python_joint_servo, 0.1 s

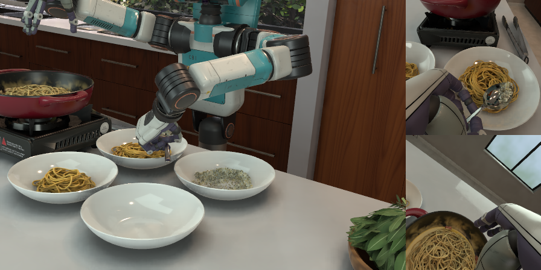R joints 114 37 -72 97 73 -103 65, 560 -130 307, 0 0 -100, 99 -17 0, 93, tips 15 -10 122, 21 103 119, 4 105 123, -13 105 119, -28 101 98. L joints 105 42 -109 66 140 -88 -35, 528 214 80, -62 0 -79, -33 91 26, 0, tips 18 -32 105, 20 -49 107, 6 -31 90, -9 -33 100, -18 -32 71. Torso joints 353. Camera 1413 921 490, -78 -53 -32, -58 81 5
right.servo_j([1.986, 0.638, -1.262, 1.700, 1.281, -1.802, 1.130])
right.gripper.move(0.093)
right.move_thumb(0.015, -0.010, 0.122)
right.move_index(0.021, 0.103, 0.119)
right.move_middle(0.004, 0.105, 0.123)
right.move_ring(-0.013, 0.105, 0.119)
right.move_little(-0.028, 0.101, 0.098)
left.servo_j([1.831, 0.730, -1.897, 1.143, 2.438, -1.536, -0.616])
left.gripper.move(0.000)
left.move_thumb(0.018, -0.032, 0.105)
left.move_index(0.020, -0.049, 0.107)
left.move_middle(0.006, -0.031, 0.090)
left.move_ring(-0.009, -0.033, 0.100)
left.move_little(-0.018, -0.032, 0.071)
torso.move(0.353)

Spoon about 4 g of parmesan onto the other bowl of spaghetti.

right.servo_j([1.985, 0.638, -1.263, 1.699, 1.280, -1.801, 1.130])
left.servo_j([1.818, 0.633, -1.877, 1.134, 2.445, -1.529, -0.648])
left.move_thumb(0.017, -0.033, 0.104)
left.move_index(0.021, -0.046, 0.106)
left.move_middle(0.005, -0.034, 0.097)
left.move_ring(-0.008, -0.029, 0.095)
